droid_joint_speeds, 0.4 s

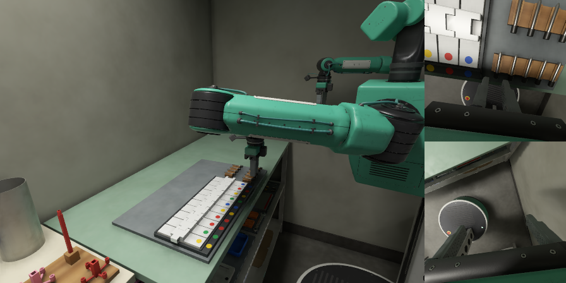R joints 24 111 -7 126 -64 92 -149, 361 -451 267, 0 0 -100, 0 -100 0, 110. L joints 102 36 -110 121 -89 74 -87, 466 120 64, 1 0 -100, 17 -99 0, 23. Torso joints 555. Base. Camera 84 869 465, 59 -75 -30, -79 -61 -4

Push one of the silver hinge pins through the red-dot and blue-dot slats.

[0.00, 0.00, 0.00, 0.00, 0.00, 0.00, 0.00, 0.00, -0.07, -0.03, -0.04, -0.03, -0.06, -0.02, 0.03, 0.79, 0.000, 0.000, 0.000, 0.000]
